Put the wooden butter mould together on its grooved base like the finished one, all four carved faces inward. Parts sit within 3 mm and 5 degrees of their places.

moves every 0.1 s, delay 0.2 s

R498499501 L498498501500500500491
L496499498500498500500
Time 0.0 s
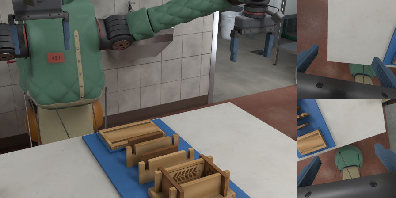C524 R434568477500600500406500466110e312531509 L579589528500600500406500466110e591554653

L492500494500495500482
L484501486500490500500
L475503476500485500492
L468504469500481499500e488482462
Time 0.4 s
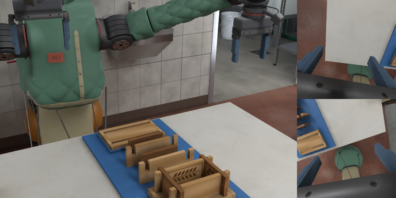C524 R434568477500600500406500466110e312531509 L577590526500600500408500461092e591553652

L464505466500477500491e485480458
L463505465499476500500e484483457
L464506465499476500491e482485455
L463506464500476500500e480485453
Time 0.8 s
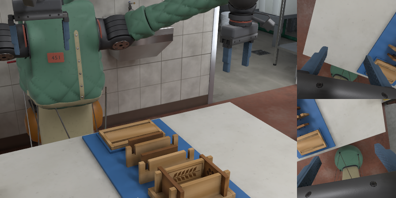C524 R434568477500600500406500466110e312531509 L564593512500600500424500434075e586546638

L463506464500476500491e478487452
L463506464499476500500e477489452
L463506464499476500491e475490453
L463506464500475500500e472491451
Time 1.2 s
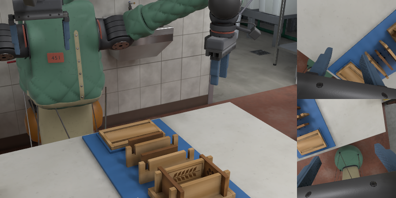C524 R434568477500600500406500466110e312531509 L548596495500600501453501412057e578539621

L463506464500475500491e471494451
L464507465499477500500e471496453
L464509465499477500491e475507453
L463511465499476500500e476516451
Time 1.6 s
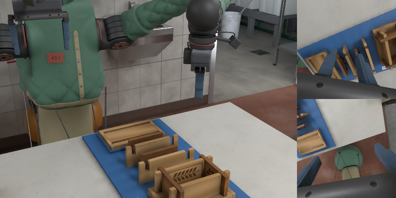C524 R434568477500600500406500466110e312531509 L533599479500600501488501401039e567533603

L465515466500477500500e473514453
R500498501 L467518467499478500500e470510455
L469523470499479499500e470511458
L476527477499484500500e476515464
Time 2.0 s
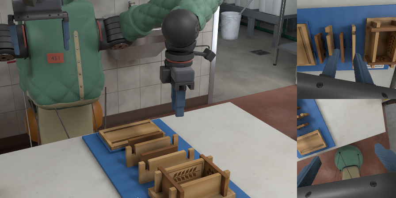C524 R434568477500600500406500466110e312531509 L515607461500600500528501404030e554535582

L484529485499490500500
L493525493500494500500
L498517499
L501508501
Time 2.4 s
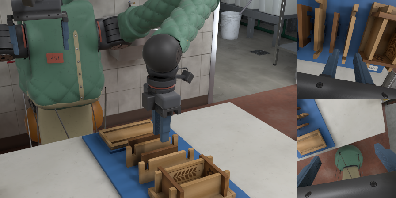C524 R433568477500600500406500466110e312531509 L508619453500600500544500410030e548538574

L501502502
hold
hold
hold
